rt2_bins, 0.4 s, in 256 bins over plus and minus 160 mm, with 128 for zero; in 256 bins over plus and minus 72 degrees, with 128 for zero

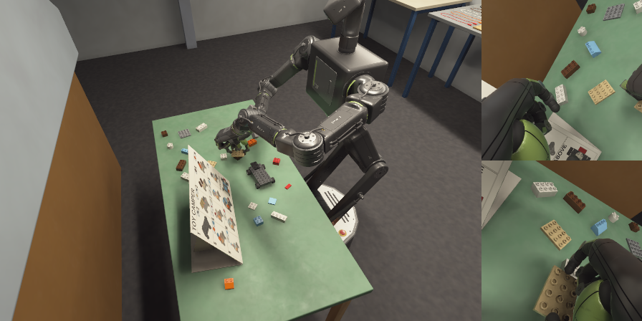R 452 -112 803, 2 4 -100, 96 -28 1, 35, tips 15 13 113, 15 81 113, 6 45 63, -10 42 57, -22 41 51. L 517 -6 940, -1 0 -100, -81 59 0, 40, tips 15 -9 115, 15 -85 117, 7 -44 74, -10 -40 66, -21 -39 60. Base. Camera 696 921 1773, -17 -70 -69, -96 29 -5

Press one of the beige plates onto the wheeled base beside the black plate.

0 93 206 138 130 128 155 203 128 128 128 128 128 128 128 128 128 128 128 128 128 128 128 128 128 128 128 128 128 148 128 128 128 128 128 128 128 128 128 128 128 128 128 128 128 128 128 128
